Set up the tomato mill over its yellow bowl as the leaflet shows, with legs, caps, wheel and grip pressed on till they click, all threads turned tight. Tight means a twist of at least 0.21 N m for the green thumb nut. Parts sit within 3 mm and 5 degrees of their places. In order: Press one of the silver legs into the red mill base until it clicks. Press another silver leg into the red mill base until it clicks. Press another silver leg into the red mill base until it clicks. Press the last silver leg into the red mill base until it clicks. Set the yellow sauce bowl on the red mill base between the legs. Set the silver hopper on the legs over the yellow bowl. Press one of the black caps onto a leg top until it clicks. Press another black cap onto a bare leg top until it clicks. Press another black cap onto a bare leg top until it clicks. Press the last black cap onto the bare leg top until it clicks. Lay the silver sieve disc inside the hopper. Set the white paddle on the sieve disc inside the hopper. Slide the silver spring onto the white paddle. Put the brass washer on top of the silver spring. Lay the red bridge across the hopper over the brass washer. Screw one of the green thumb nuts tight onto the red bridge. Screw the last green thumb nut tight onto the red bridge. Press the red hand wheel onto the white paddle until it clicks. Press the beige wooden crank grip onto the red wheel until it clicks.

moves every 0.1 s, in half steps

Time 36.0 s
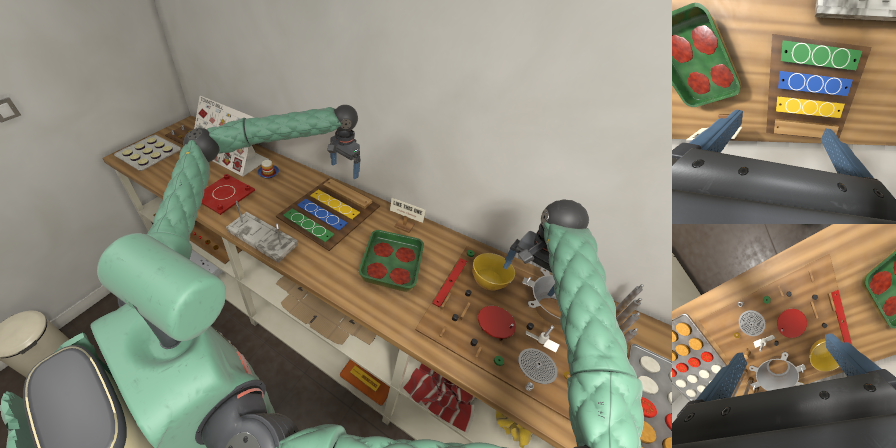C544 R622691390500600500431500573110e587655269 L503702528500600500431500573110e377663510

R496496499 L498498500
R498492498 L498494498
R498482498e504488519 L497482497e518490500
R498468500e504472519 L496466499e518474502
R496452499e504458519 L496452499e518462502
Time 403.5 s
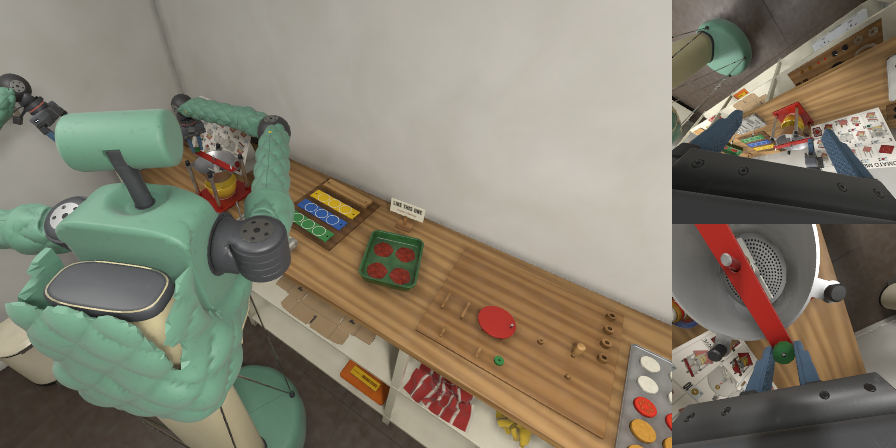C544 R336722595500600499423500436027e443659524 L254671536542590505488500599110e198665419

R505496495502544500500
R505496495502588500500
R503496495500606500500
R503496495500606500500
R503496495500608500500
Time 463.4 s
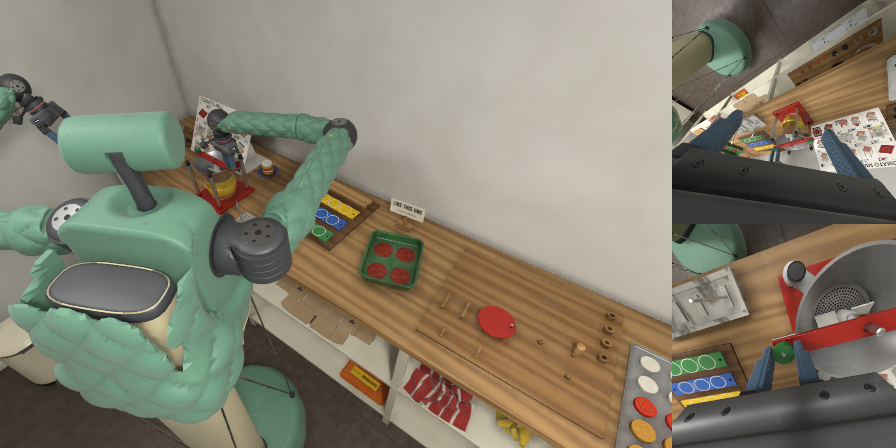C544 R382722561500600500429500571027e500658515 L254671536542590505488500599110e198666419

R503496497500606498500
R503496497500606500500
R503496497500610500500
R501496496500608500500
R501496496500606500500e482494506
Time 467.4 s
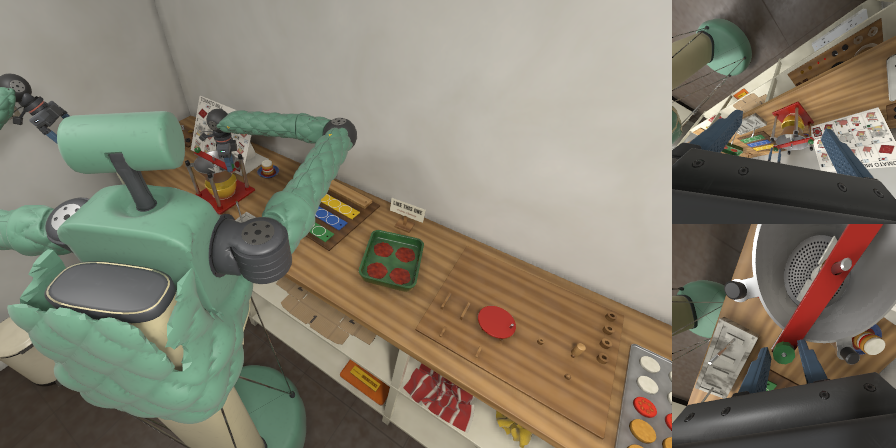C544 R381722561500600500478500598038e500658515 L254671536542590505488500599110e198666419

R503498497500394500500e487504505
R500498498500392500500
R500496498500392500500
R503498497500394500500
R502496498500394500500
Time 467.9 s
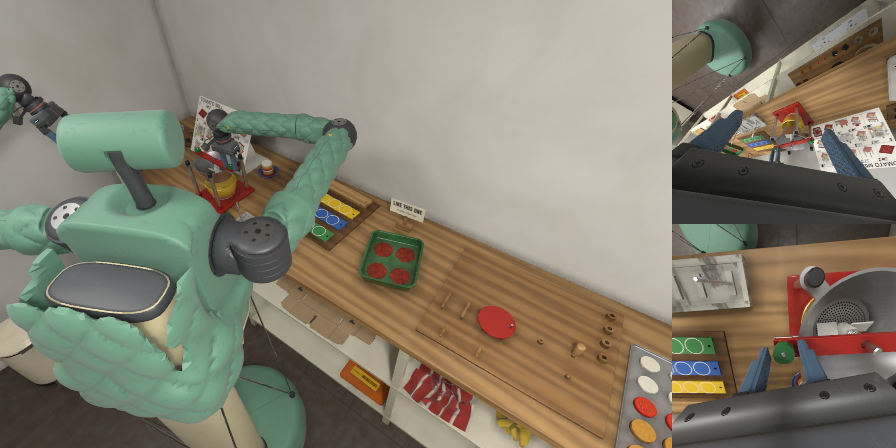C544 R382722561500600500411501545038e500658515 L254671536542590505488500599110e198665419

R502498498500392500500
R501496496500394500500
R501496496500392502500
R502496498500394502500
R502496498500398500500e489502504
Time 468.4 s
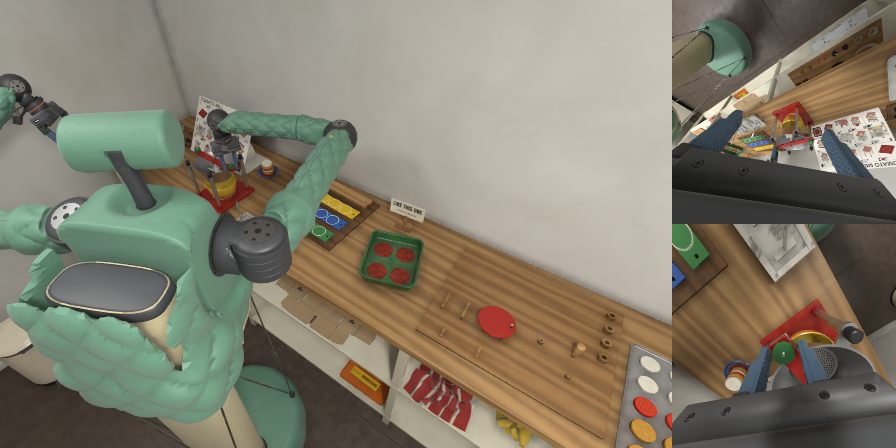C544 R382722561500600500413500450038e500659515 L254671536542590505488500599110e198665419

R503496497500436500500
hold
hold
R500498498500500500482
hold
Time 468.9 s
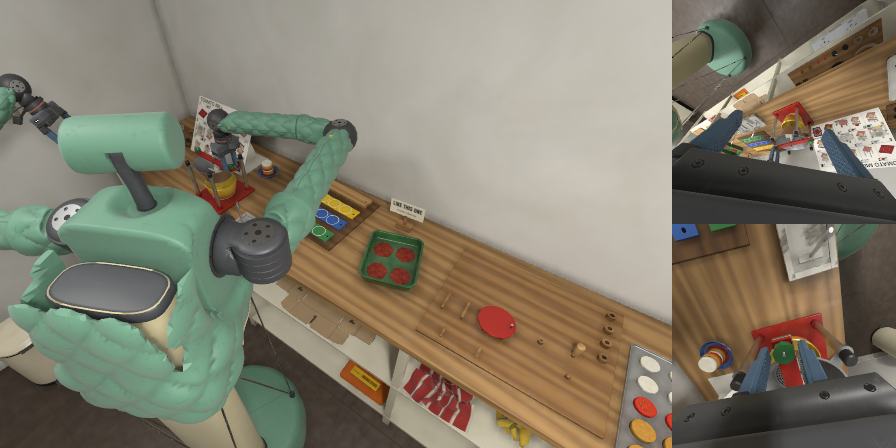C544 R382722561500600499438500422038e500659515 L254671536542590505488500599110e198666419

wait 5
R503498497500500500504
hold
hold
hold
hold
R503498497500544500500
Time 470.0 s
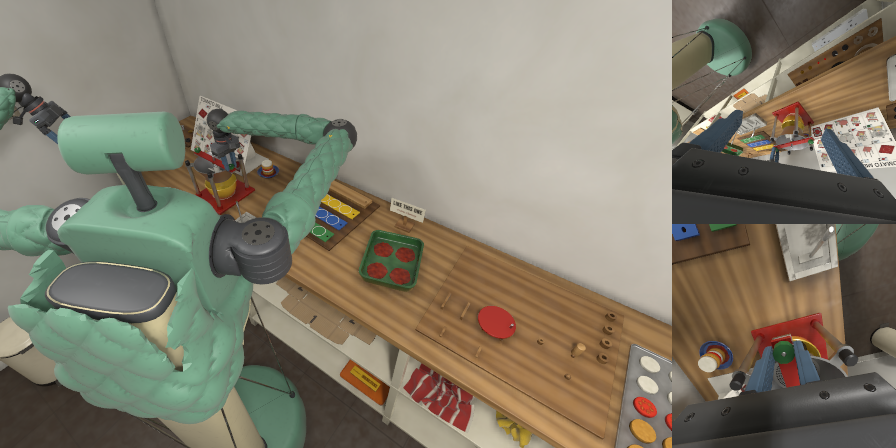C544 R382722562500600499436500423028e500659515 L254671536542590505488500599110e198666419

R503498497500588500500
R503498497500606498500
R503496497500606498500
R503496497500608498500
R503496497502608498500e487500505
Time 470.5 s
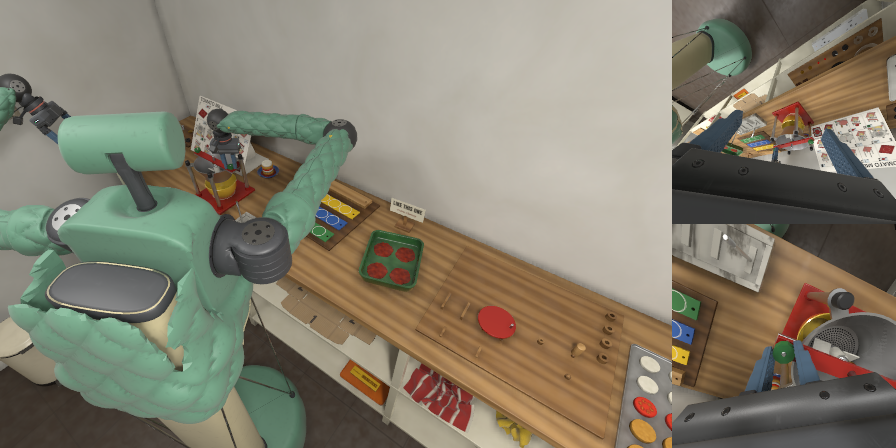C544 R382722562500600499400500509028e500659515 L254671536542590505488500599110e198666419

R503496497502606498500
R501496496500608500500e485496505 Le500488510
R501498496500608500500
R503496497500608500500
R503496497500604500500
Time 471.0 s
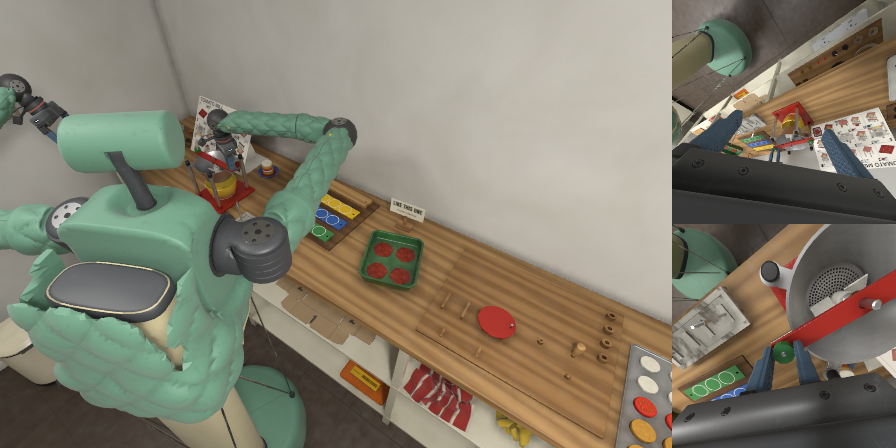C544 R382722562500600500453500588028e500657515 L254671536542590505488500599110e198665418

R501496496500608500500
R501496496500608500500
R503496497500610500500
R502496498500606500500
R502496498500606498500e482496506
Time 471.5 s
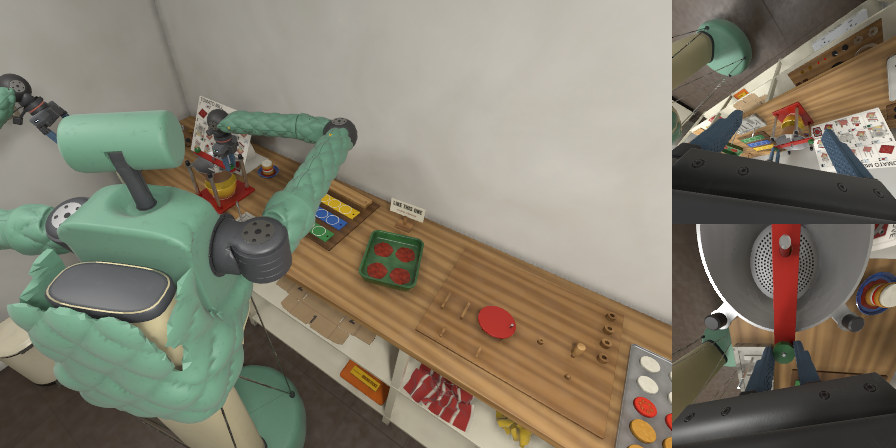C544 R382722561500600500547500588028e500657515 L254671536542590505488500599110e198664418

R501496496500608498500
R501496496500608500500
R502496498500606500500
R502496498500610500500
R502496498502610500500
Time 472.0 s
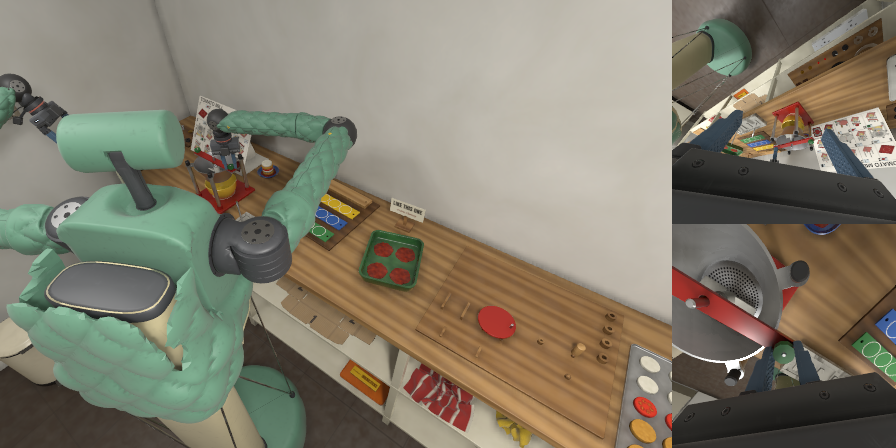C544 R382722561500600499600500509028e500656515 L254671536542590505488500599110e198664418

R501496496502606500500e489496504
R503496497500608500500
R503496497500608500500
R502496498500606500500
R502496498500608498500
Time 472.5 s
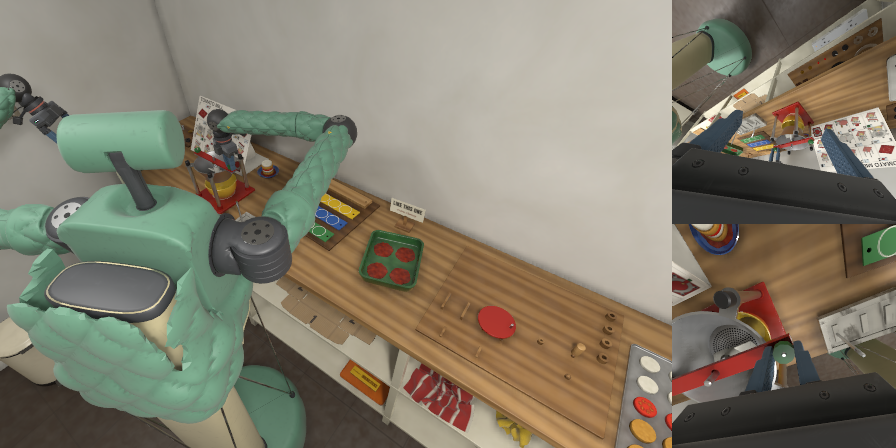C544 R382722562500600500563500422028e500655515 L254671536542590505488500599110e198664418

R503496497500608498500
R503496497500600500510e482496506
R503496497500566500500
hold
hold
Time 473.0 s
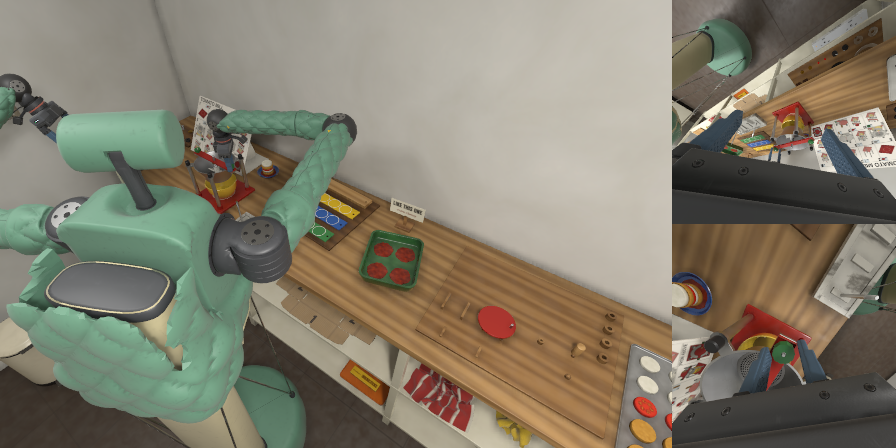C544 R382722561500600500510500400038e500653515 L254671536542590505488500599110e198664418

R500496498500492500500
R500496498500456500500
R500498498500418500500
R503498497500398500500
R503498497500396500500
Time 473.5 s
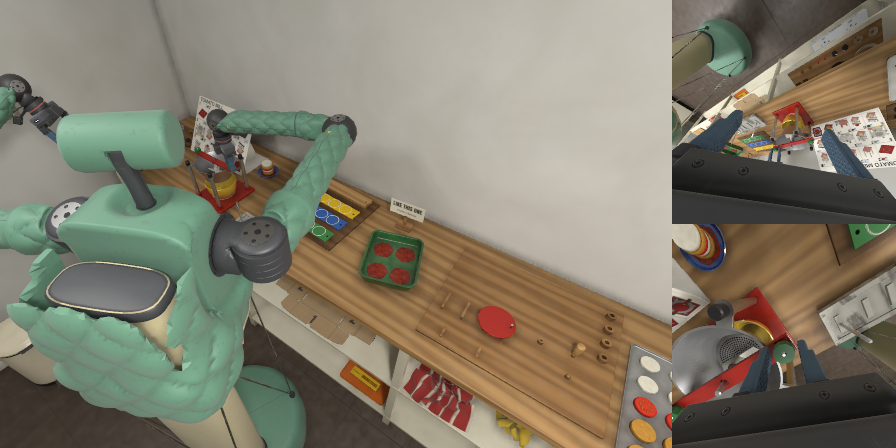C544 R382722561500600500563500423038e499654515 L254671536542590505488500599110e198664418

R503496497500392500500
R500496498500394500500
R500496498500394502500
R501496496500394502500
R503496497500394500500e487506505
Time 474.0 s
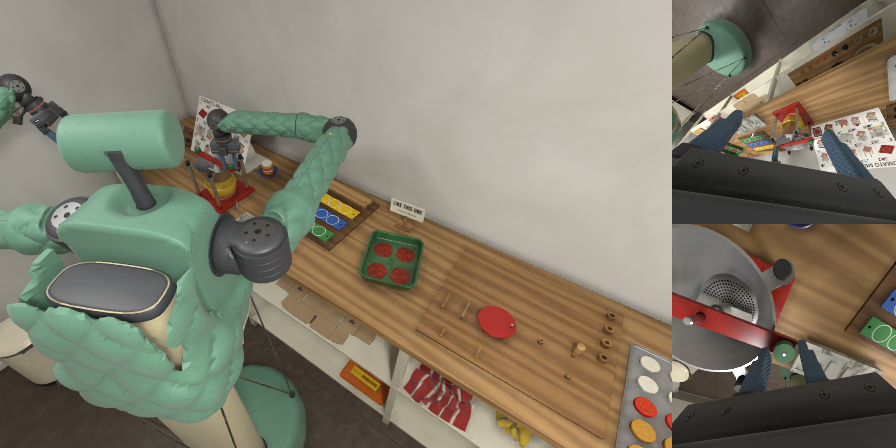C544 R382722561500600500600500500038e500656515 L254671536542590505488500599110e198664418

R502498498500394500500 Le503506515
R502498498500394500500
R503498497500396500500
R501494496500392500500e489502504
R503498497500394500500 Le500492510
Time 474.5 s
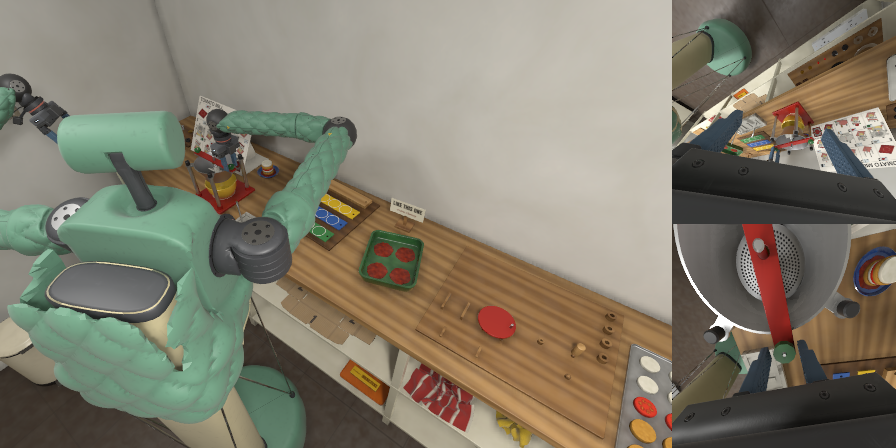C544 R382722561501600500556500583038e500657516 L254671536542590505488500599110e198666419

R502498498500394502500
R500494498500394502500
R503498497500396500500
R503498497500396500500
R502498498500396500500
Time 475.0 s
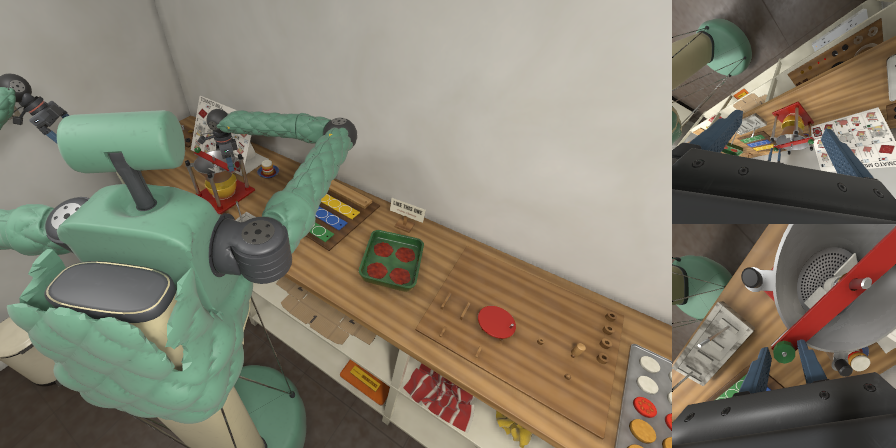C544 R382722561500600500464500593038e500657515 L254671536542590505488500599110e198665419

R500498498500392500500
R501496496500394500500
R503496497500394500500
R502496498500396500500e487502505
R502498498500394500500 Le501498513
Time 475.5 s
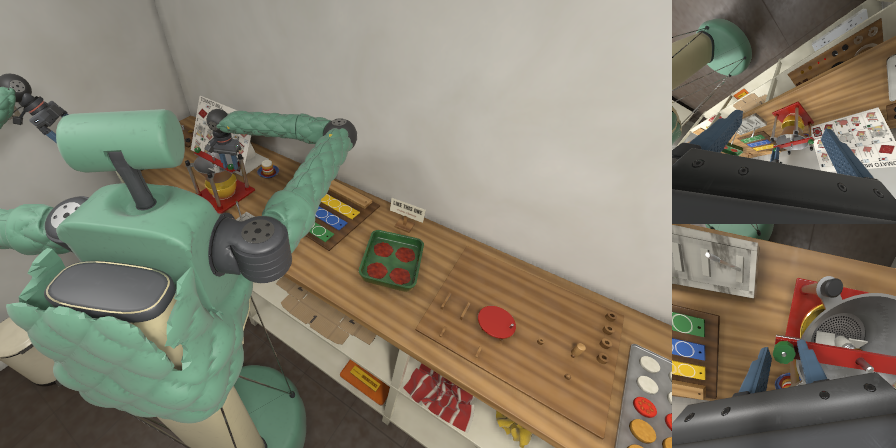C544 R382722562501600500402501522038e500658515 L254671536542590505488500599110e198665419

R501498496500394500500
R501498496498394500500
R500494498500396502500
R502498498500402502500
R503498497500436500500
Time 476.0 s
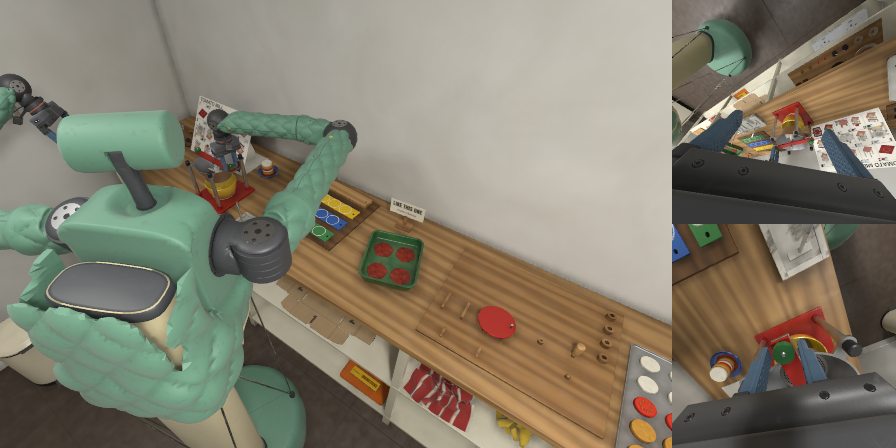C544 R382722562500600500430500429038e500659515 L254671536542590505488500599110e198665419

hold
hold
R502496498500500500483
hold
hold
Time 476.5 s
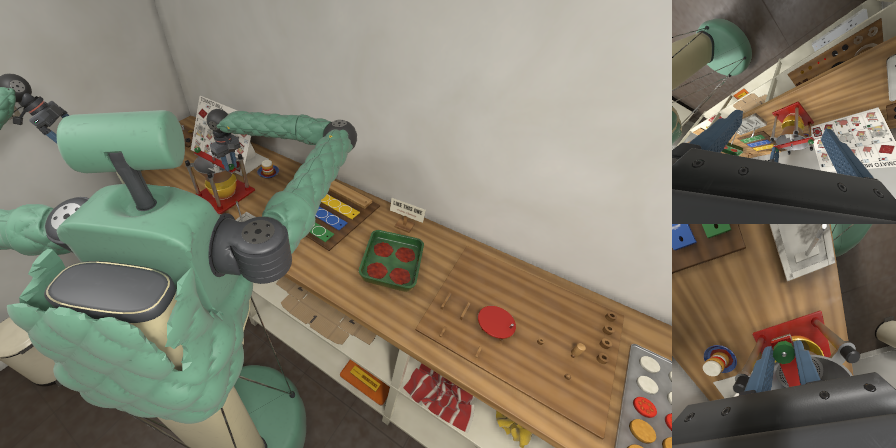C544 R382722561500600499433500426028e500659515 L254671536542590505488500599110e198665419

hold
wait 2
R501496496500546500500e489498504
R501496496502592500500
R502496498502610500500
R502496498500612500500
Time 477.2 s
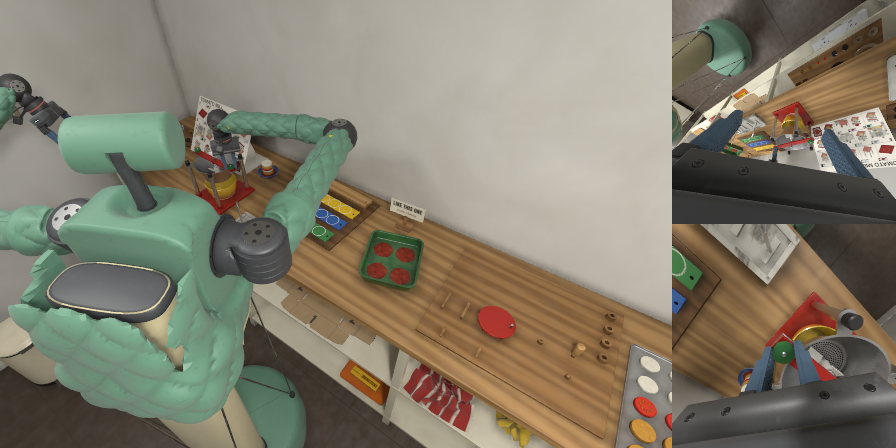C544 R382722562500600500402500480028e500658515 L254671536542590505488500599110e198666419

R503496497500614500500
R501496496500612498500
R503496497500612498500
R503496497500614498500e489496504
R502496498500614498500
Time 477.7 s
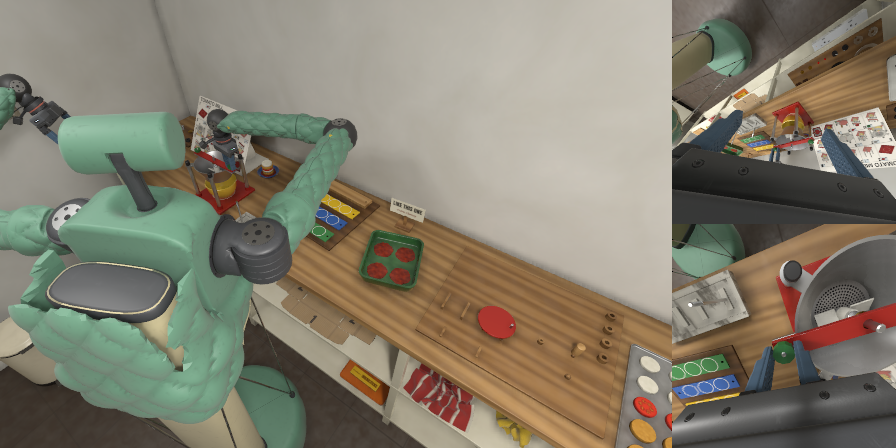C544 R382722561500600500433500574028e500658515 L254671536542590505488500599110e198666419

R503496497500612498500
R503496497500612500500
R503496497500608500500
R503496497500586500500
R503496497500560500500
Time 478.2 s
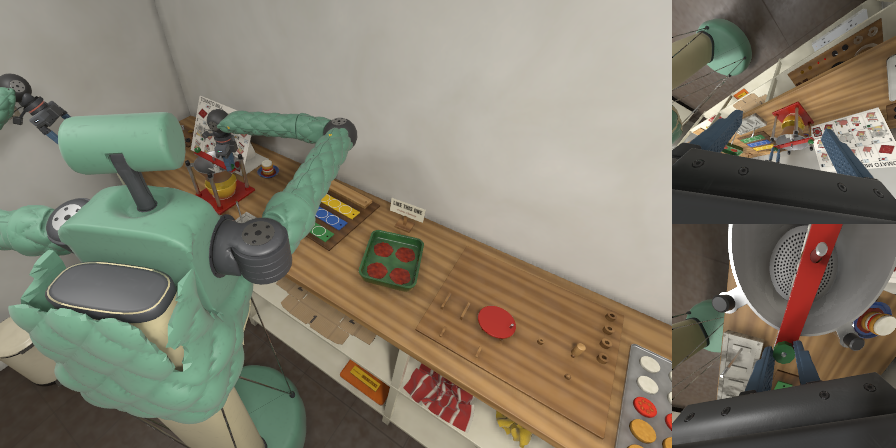C544 R382722561500600500516500599028e500657515 L254671536542590505488500599110e198666419

R503496497500548500500
R503496497500546500500
R503496497500544500500
R503496497500544500500
R503496497500544500500
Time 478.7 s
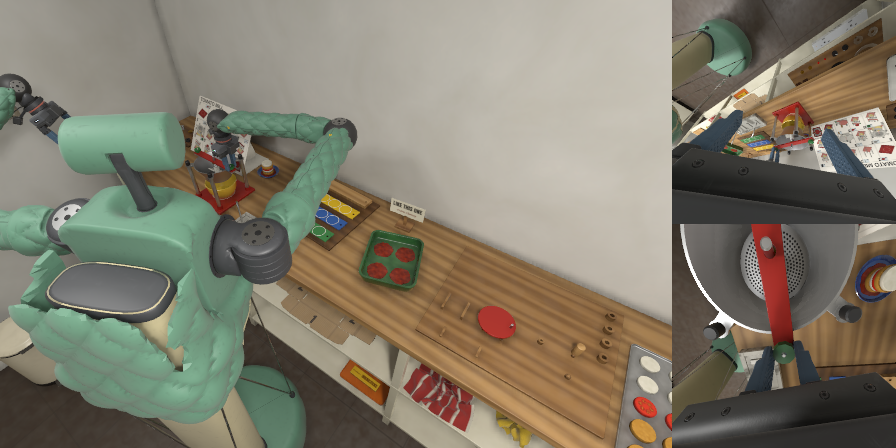C544 R382722562500600500555500584028e500657515 L254671536542590505488500599110e198666419

R503496497500544500500
R503496497500544500500e487496505
R503496497500544500500
R503496497500544500500
R501496496500544500500
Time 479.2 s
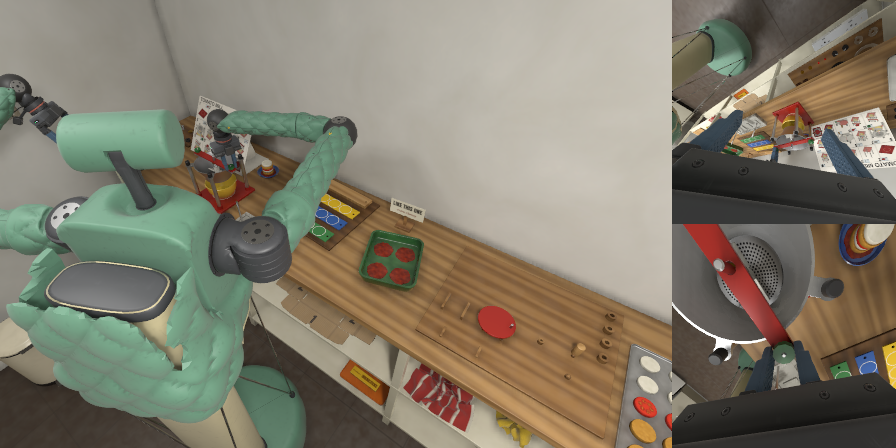C544 R382722562500600500584500555028e500656515 L254671536542590505488500599110e198665419

R501496496500544500500
R503496497500542500500
R503496497500534500500
R503496497500498500500
hold
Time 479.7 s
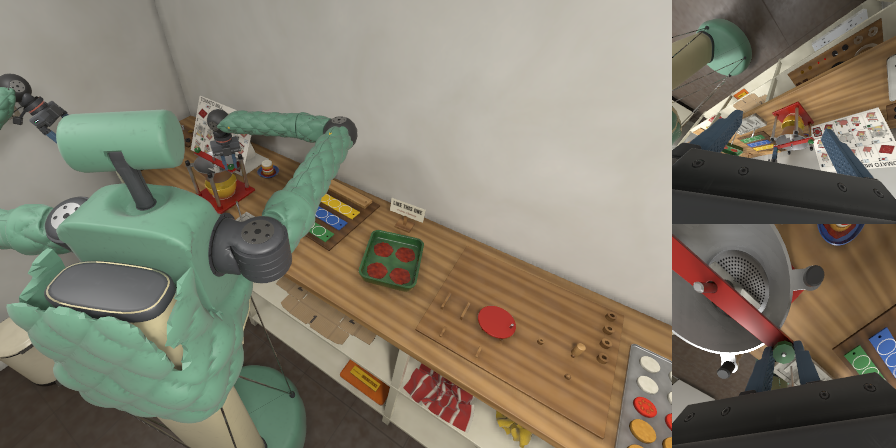C544 R382722561500600500593500537028e500656515 L254671536542590505488500599110e198665419

hold
hold
hold
R501496496500514500500
R501496496500526500500
R502496498500522500500
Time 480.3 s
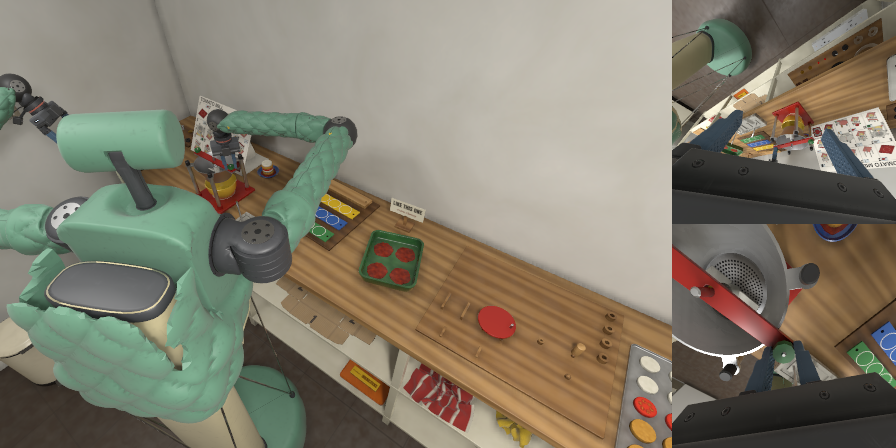C544 R382722561500600500596500528028e500656515 L254671536542590505488500599110e198665419

hold
hold
R500496498500512500500
R500496498500518500504
R503496497500514500500
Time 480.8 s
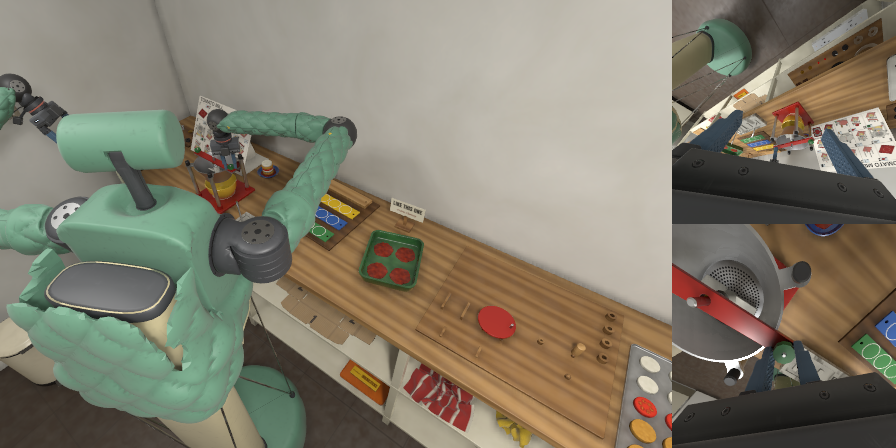C544 R382722562500600500598500520028e500656515 L254671536542590505488500599110e198665419

hold
hold
hold
hold
R503496497502516500500
R501496496500528500500
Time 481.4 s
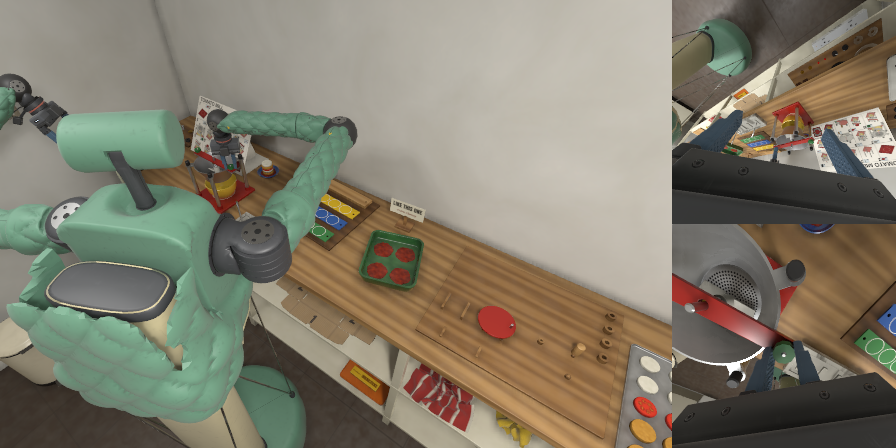C544 R382722561500600500599500510028e500656515 L254671536542590505488500599110e198665419

R501496496500522500500
R502496498
hold
hold
R502496498500504500519
hold
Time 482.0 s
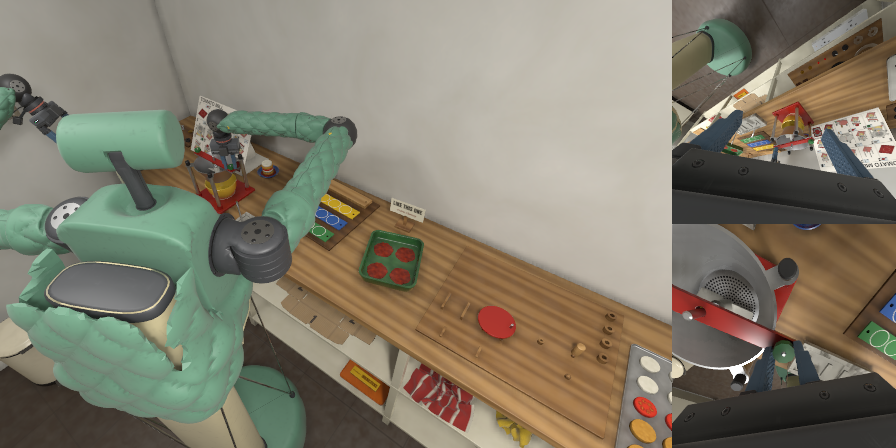C544 R382722561500600500600500504033e500656515 L254671536542590505488500599110e198665419

hold
hold
hold
hold
R501484496
R503466497
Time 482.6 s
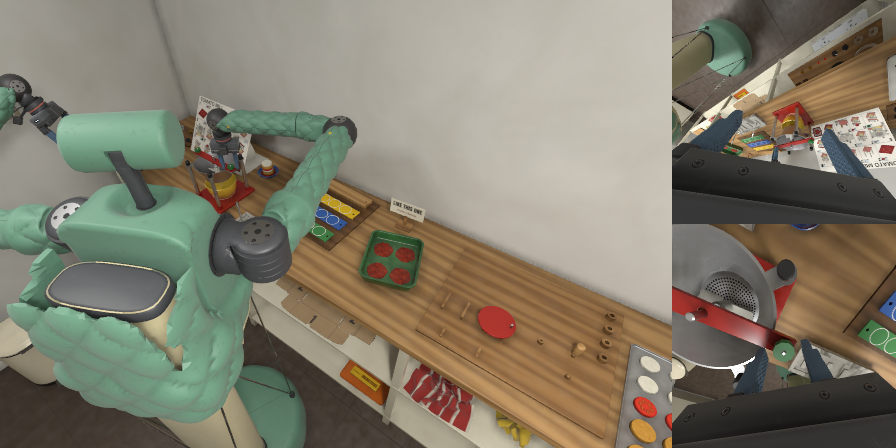C544 R382721561500600500600500503047e500656515 L254671536542590505488500599110e198665419

R505440497
R512428490
R543442472500502500500
R574470452500504500484
R594488443500506500500e582498462
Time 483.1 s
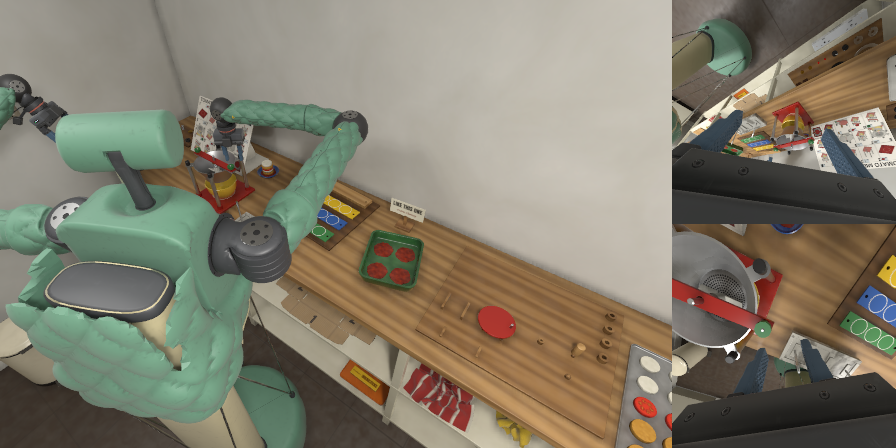C544 R392708555500600500600500501047e509649511 L254671536542590505488500599110e198665419

R599498440500506500500e585502457
R599504440500506500500e584504453
R595504439500508500500e580508450
R593502438498508500500e579504446
R595502439498506500500
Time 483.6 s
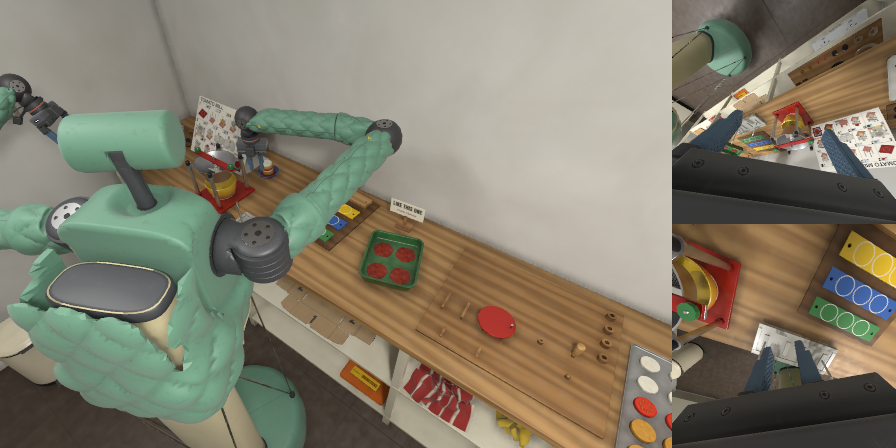C544 R417709539500600500600500495031e534649496 L254671536542590505488500599110e198665419

R595502439500506500500
R599502438500506500500
R599502438498506500500
R597504439498506500500e572508421
R595506439498506500500e572508415
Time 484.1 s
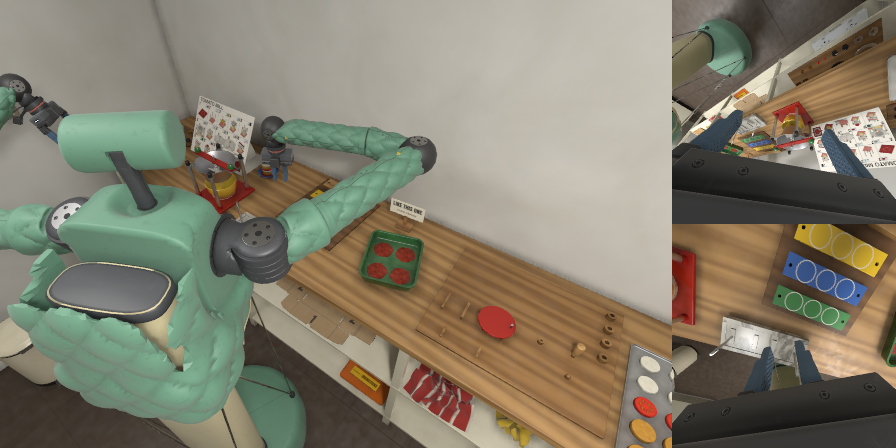C544 R443710523499600500599501489031e557651474 L255671536542590505488500599110e198665419

R593508440500506500500e566512412
R595512439500508500500e566512402
R595514441500506500500
R595516441498506498500
R595512441498506498500
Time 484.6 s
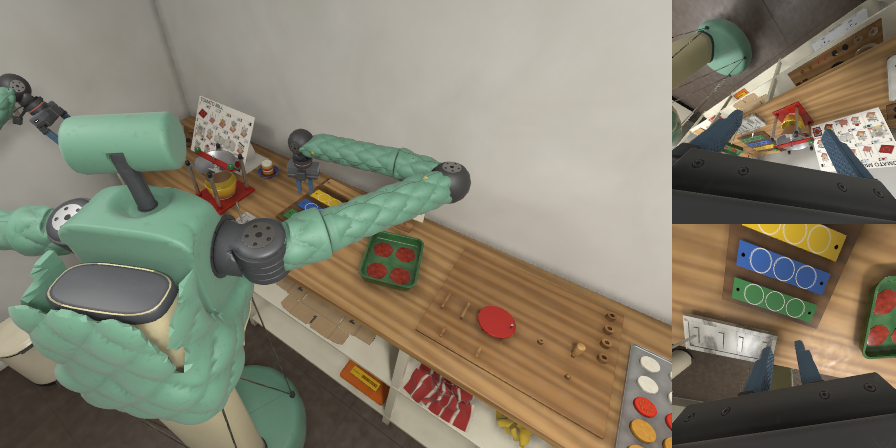C544 R468714508500600500599500483031e575654446 L254671536542590505488500599110e198666419

R595514439500506500500
R595516439500508500500e543512378
R596516437500508500500
R593514438500506500500
R593516440498506500500
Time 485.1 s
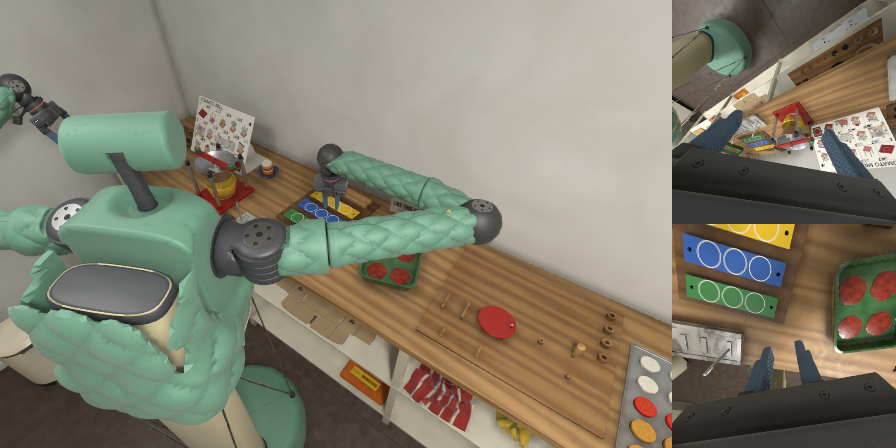C544 R490718493499600501598501478031e586658410 L254671535542590505488500599110e198665419

R597516439498506500500
R595516441500506500500
R595516439500506498500
R596516437500506498500
R595514439500506500500
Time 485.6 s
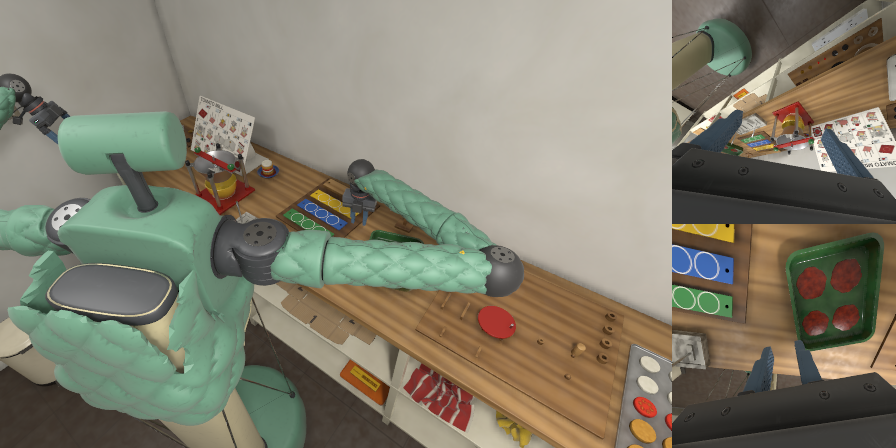C544 R518723476500600500596500472031e587662374 L254671535542590505488500599110e198665419

R595516439500508500500
R595516439500508500500e473508386
R593516440500506500500e470514393
R595516439500506500500
R596516437500506498500
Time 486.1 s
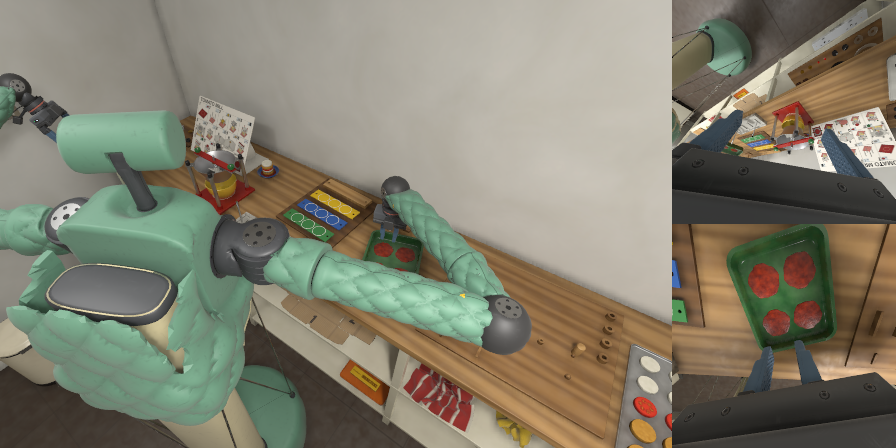C544 R540727462499600501594501466031e579664341 L255671536542590505488500599110e198664419

R593518438498508498500
R595514439500508500500e464506423
R593514440500506500500e465506427
R591516438500506498500e465500435
R594518436500506498500e466498441
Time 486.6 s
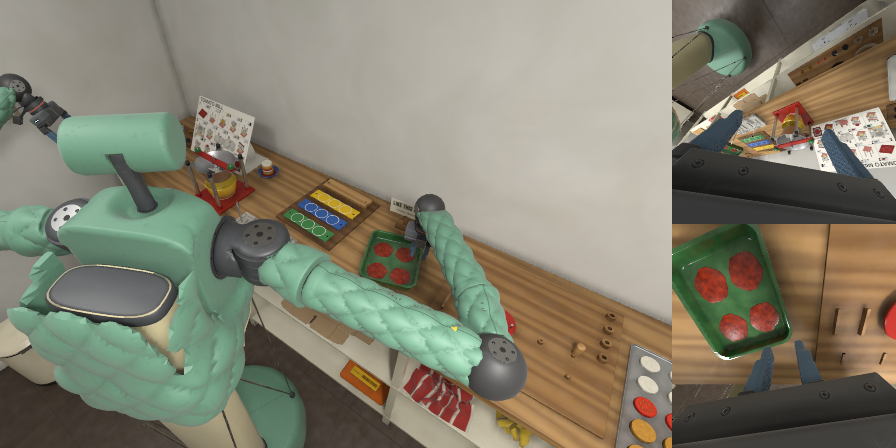C544 R567733444500600500592500460031e569665320 L255671536542590505488500599110e198665420

R594520436500506500500e468498448
R593522438500506500500e472504459
R591524440500506500500e475502464
R591526440500506498500e479500473
R591528440498506498500e483500476
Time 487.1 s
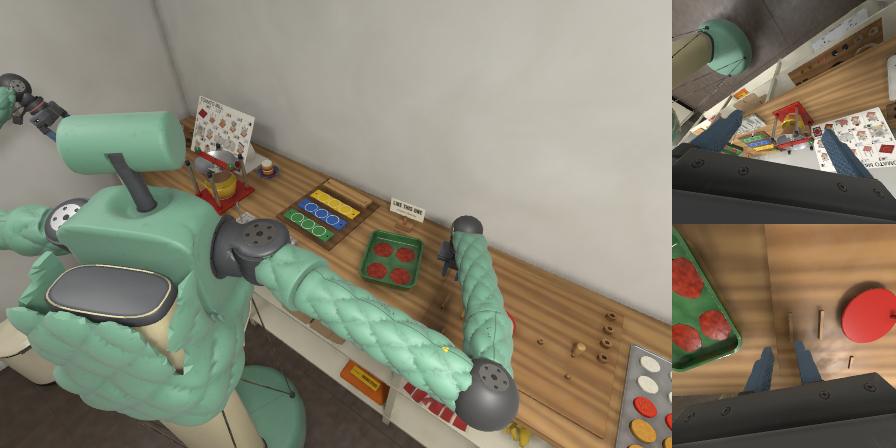C544 R589739429499600500590501456031e561665308 L255671536542590505488500599110e198664420

R588528441500506498500e484502478
R591526440500508500500e487500483
R589526439500508500500e490502488
R588526441500506498500e493504492
R589528437500506498500e495506495
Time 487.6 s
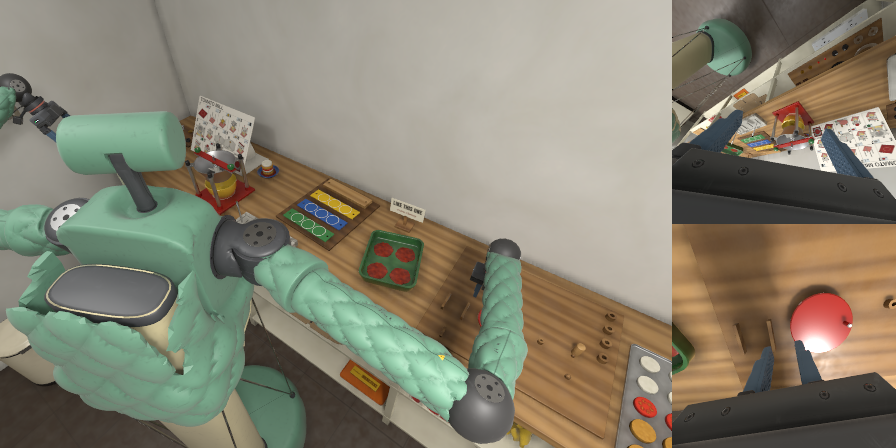C544 R616747412500600500586500450031e558666304 L255671536542590505488500599110e198664420

R589526437500506498500e500504500 Le500500502
R586526441500506500500e505502505
R575522449498506500500e508508510
R560514460e503504505
R541510472500502498500
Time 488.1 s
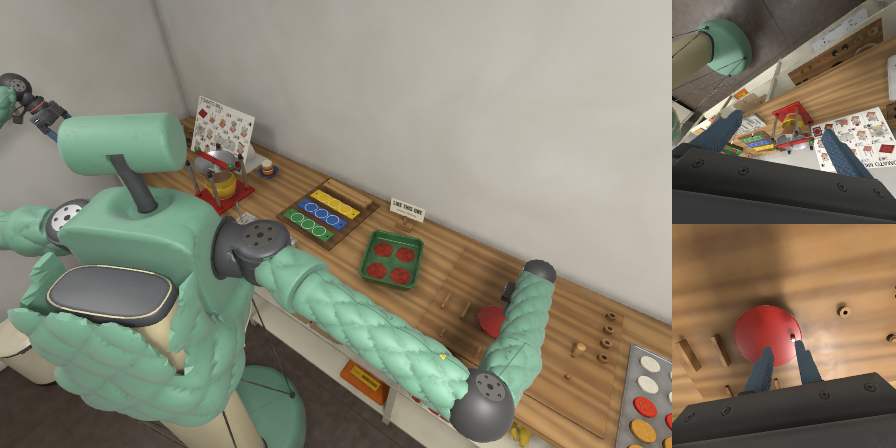C544 R636754399499600500584501446031e559667305 L255670536542591505488500599110e198664420

R525506481500502498500
R510502490
hold
R498496500
hold
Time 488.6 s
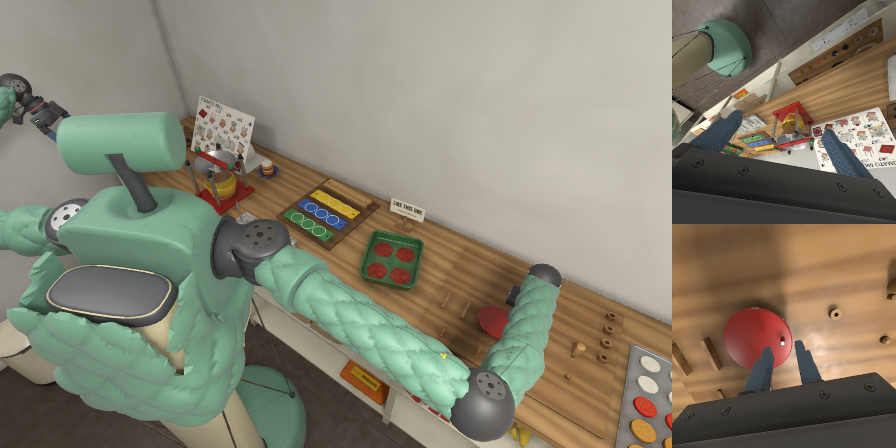C544 R638755397500600500584500445031e559667305 L255671536542591505488500599110e198664420

hold
hold
R498498500
hold
R496496499
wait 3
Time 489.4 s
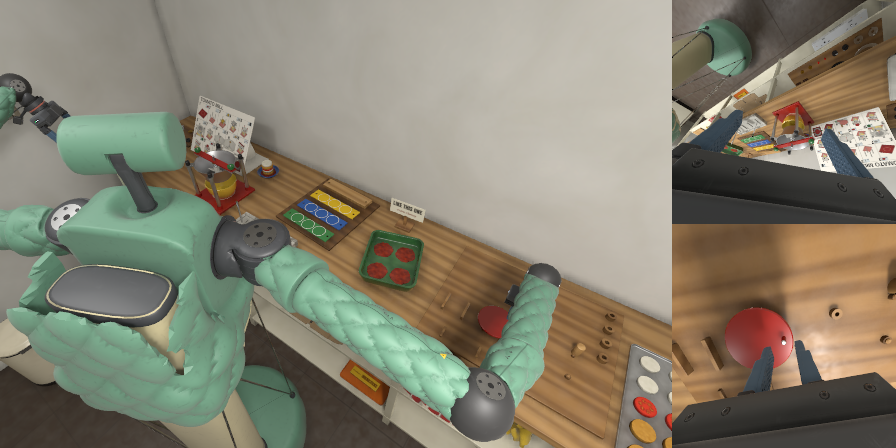C544 R638754397500600500584500445031e559667305 L255671536542591505488500599110e198664420

R500510498
R500524498
R500536498e505514507
R498540498500498500500
R498532498
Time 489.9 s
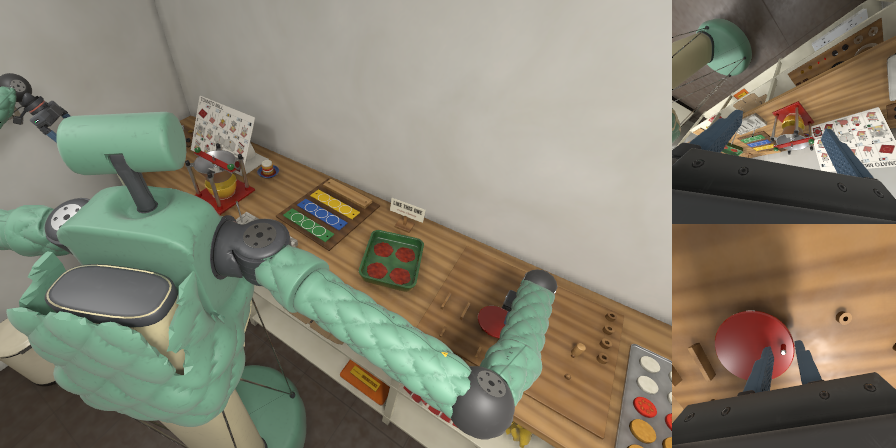C544 R638763397500600500584500446031e560669306 L255671536542591505488500599110e198664420

R498520498
R498508498
hold
hold
R498496498500500500470
hold
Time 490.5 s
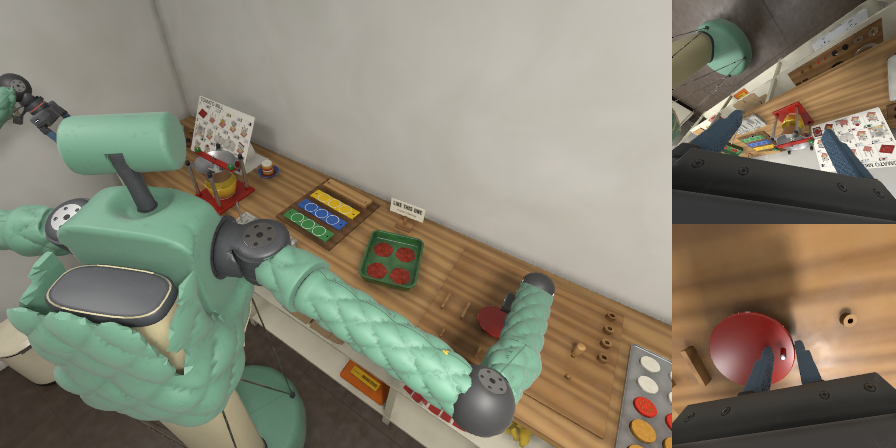C544 R638765397500600500584500446031e560669307 L255671535542591505488500599110e198664420

hold
hold
hold
hold
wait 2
R500482498
